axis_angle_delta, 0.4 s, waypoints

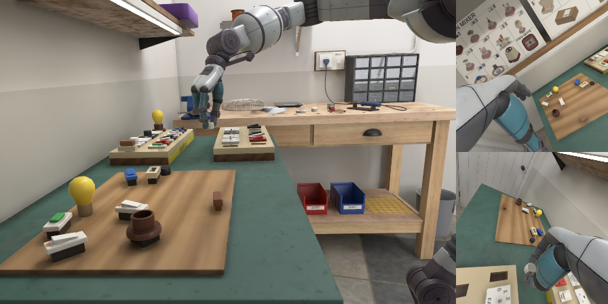R 714 -196 119, 2 0 -100, 50 87 1, 10, tips 21 36 153, 24 78 155, 9 55 80. L 610 330 412, 0 -1 -100, -100 0 0, 119, tips 22 14 152, 30 -130 154, 6 -130 154. Base. Camera 585 748 261, 8 -97 -24, -100 -7 -4

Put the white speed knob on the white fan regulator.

right position: -5.5 -4.8 -1.9; rotation: -0.48 0.87 0.05 0.7; gripper: 0.0; thumb: 0.3 1.7 -0.5; index: 0.2 -1.6 -0.5; middle: 0.0 0.0 0.0
left position: 0.0 0.0 0.0; rotation: 0.99 0.11 0.13 0.2
base: 0.0 0.0 0.0
